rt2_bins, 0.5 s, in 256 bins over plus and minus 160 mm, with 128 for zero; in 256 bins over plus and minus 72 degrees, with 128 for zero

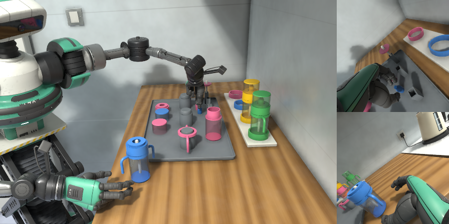R 548 27 46, -2 94 -34, 100 3 0, 74, tips 15 2 124, 24 91 125, 6 91 125, -10 40 66, -22 39 60. L 413 574 51, 0 0 -100, 61 -79 0, 24, tips 15 -27 125, 23 -66 125, 6 -66 125, -10 -41 66, -21 -39 59. Base. Camera 1083 -321 516, -63 66 -41, 74 67 -5

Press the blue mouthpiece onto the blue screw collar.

0 128 128 128 128 128 128 58 128 128 128 128 128 128 128 128 128 128 128 128 128 128 128 128 128 118 128 128 128 255 128 119 128 128 133 128 128 134 128 128 128 128 128 128 128 128 128 128
